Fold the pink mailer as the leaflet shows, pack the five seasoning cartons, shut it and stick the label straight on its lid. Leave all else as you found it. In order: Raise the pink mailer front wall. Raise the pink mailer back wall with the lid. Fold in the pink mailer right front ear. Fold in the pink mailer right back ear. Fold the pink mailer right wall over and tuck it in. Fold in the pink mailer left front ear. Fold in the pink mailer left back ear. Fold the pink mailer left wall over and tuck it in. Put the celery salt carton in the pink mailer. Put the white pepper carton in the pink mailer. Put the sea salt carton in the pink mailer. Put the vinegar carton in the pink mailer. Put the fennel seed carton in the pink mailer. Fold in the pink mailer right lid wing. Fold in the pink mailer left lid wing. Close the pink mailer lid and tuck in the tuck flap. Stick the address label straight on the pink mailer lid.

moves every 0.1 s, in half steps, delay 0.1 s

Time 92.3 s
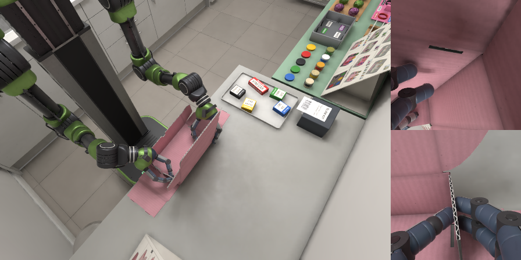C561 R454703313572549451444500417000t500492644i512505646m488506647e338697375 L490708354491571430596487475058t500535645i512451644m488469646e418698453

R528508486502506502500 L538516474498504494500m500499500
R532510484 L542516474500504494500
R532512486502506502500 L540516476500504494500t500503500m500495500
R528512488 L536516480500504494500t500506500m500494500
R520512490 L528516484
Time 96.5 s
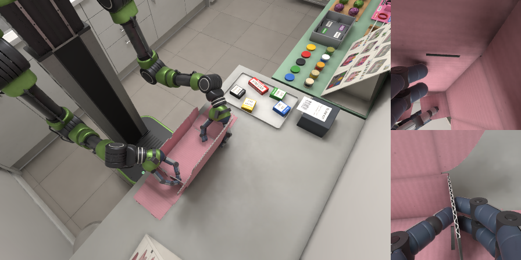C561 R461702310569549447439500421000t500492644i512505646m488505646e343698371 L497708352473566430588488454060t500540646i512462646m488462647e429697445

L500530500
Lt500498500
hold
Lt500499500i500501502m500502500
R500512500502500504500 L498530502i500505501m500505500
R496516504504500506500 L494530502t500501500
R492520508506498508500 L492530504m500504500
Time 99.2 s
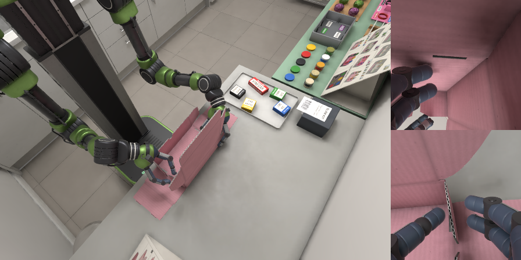C561 R455693311562566457440504420022t500480645i512518646m488519646e349698366 L496709352471566430588490454049t500536646i512468645m488473647e428697446

R418502414552496510500 L498528502
R418526412556492510500 Lt500495499
R418544412562486510500
R422552418568482510500 Li500503502m500499500
R434554430572478508500
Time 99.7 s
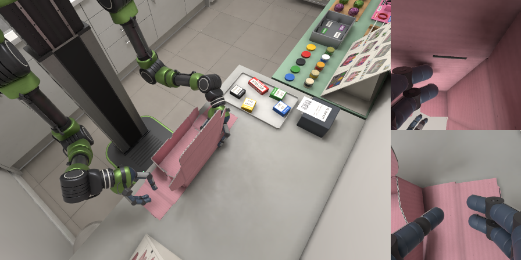C561 R438694295557581488442529424025t500479645i512520647m488521646e356695352 L496709352471566430588490454048t500536645i512468645m488474646e428697446

R452552448568476506500 Li500504501m500500499
R476546472558480504500 Lt500494499m500501499
R494536492542488502500 Lt500493499i500505501
R502522502524494502500 Lt500492499m500502500
Lt500491499i500506501
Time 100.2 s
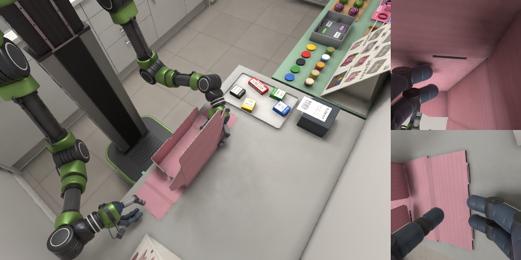C561 R429704286552578534451560436025t500479645i512520647m488521646e360690334 L496709352471566430588490454047t500536645i512468644m488474645e428697446

hold
Lt500493499
Lt500495499i500504501m500499500
Lt500496500i500504502m500498501
Li500503502m500497501
Lt500496500
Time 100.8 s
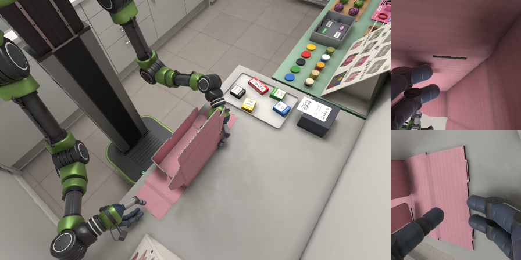C561 R429705286551577538451562439025t500479645i512520647m488521646e360689333 L496709352471566430589490454047t500535645i512468644m488475646e428697446

R504502502 Lm500499500
hold
R504502502 Lt500495499
Li500504502m500501500
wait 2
R504514502496502496500
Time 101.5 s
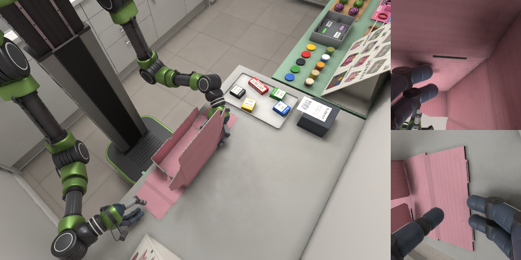C561 R429706286551577538451562439025t500479645i512520647m488521646e360689333 L496709352471566430588490454048t500536645i512468644m488474646e428697446

R506526504492504492500
R510524510492504492500
R514514516
R516504520
R516502520m500501501 Li500503502m500499500
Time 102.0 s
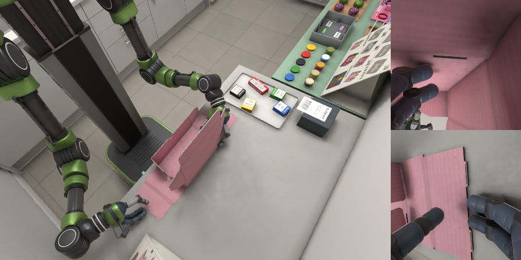C561 R430709288555576534453562437024t500479645i512520647m488520646e359691336 L496709352471566430588490454048t500536645i512468644m488474646e428697446

R512502516
hold
Rm500498501
Lt500494499i500504501m500501499
Rm500496501 Lt500493499
hold
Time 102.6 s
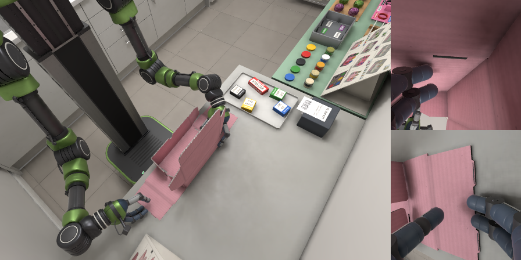C561 R431708289555577533453561436026t500479645i512520647m488523647e359691337 L496709352471566430588490454047t500536645i512468644m488475645e428697446

R506506508m500495501 Lt500492499i500505502m500501500
R508502508 Lm500501500
R508498508m500494500 Li500506502
R508494508
R508492508m500491499 Lt500493499i500505501
R508490506m500490498
